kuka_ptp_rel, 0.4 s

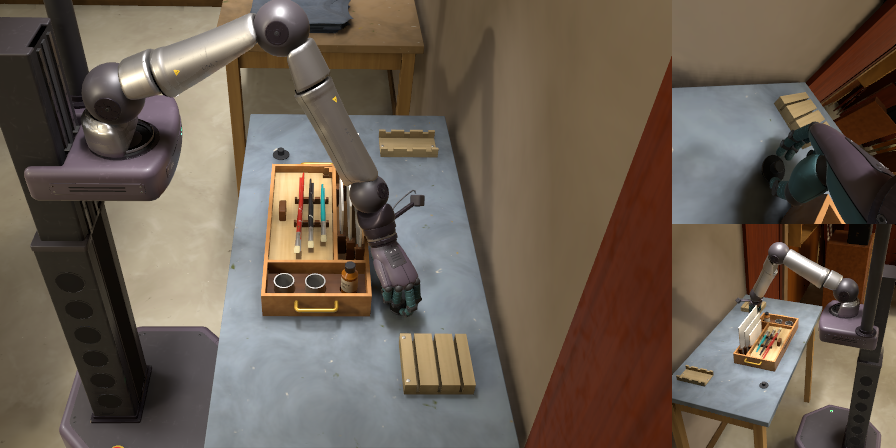R joints 1 66 -18 84 -59 16 111, 617 -203 28, 0 0 -100, 49 -87 0, 32, tips 15 23 124, 24 69 126, 6 72 125, -10 40 66, -22 39 60. Torso joints 820. Base. Camera 446 -1165 1108, 3 74 -67, 100 -2 2

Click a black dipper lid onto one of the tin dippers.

PTP_REL {A1 0.71, A2 0.00, A3 0.69, A4 -0.22, A5 0.29, A6 0.05, A7 -0.74}
GRIP(19.1)
SET_thumb({thumb_x 0.3, thumb_y 5.6, thumb_z 0.1})
SET_index({index_x 0.0, index_y -8.4, index_z 0.1})
SET_middle({middle_x 0.0, middle_y -6.3, middle_z 1.0})
